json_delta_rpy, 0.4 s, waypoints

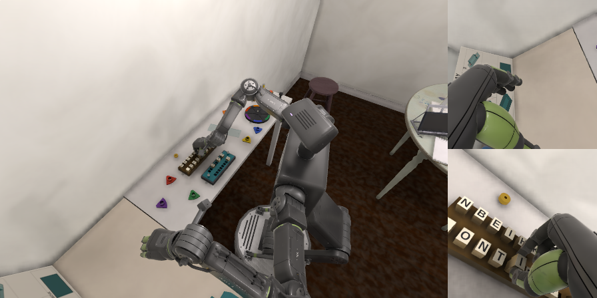R 528 -89 53, 4 -1 -100, 96 -27 4, 4, tips 15 33 124, 16 62 125, 7 44 71, -10 40 63, -21 39 57. L 350 491 380, 0 0 -100, -100 0 0, 96, tips 15 12 123, 21 -106 124, 4 -106 125, -13 -107 122, -28 -104 102. Base. Camera 131 643 1087, 21 -60 -77, -94 -33 0

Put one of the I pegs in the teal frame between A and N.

{"right": {"position": {"x": -14.0, "y": -3.6, "z": 34.9}, "rotation": {"roll": 0.0, "pitch": -0.1, "yaw": 0.0}, "grip": 0.00, "thumb": {"thumb_x": 1.9, "thumb_y": 16.0, "thumb_z": -5.6}, "index": {"index_x": 2.5, "index_y": -15.8, "index_z": -5.6}, "middle": {"middle_x": 0.0, "middle_y": 0.1, "middle_z": -4.7}, "ring": {"ring_x": 0.1, "ring_y": 0.4, "ring_z": -4.8}, "little": {"little_x": 0.6, "little_y": 0.6, "little_z": -3.0}}, "left": {"rotation": {"roll": 0.1, "pitch": -0.1, "yaw": 0.0}}, "base": {"forward": -0.1, "left": 0.0, "turn_left": 0.0}}
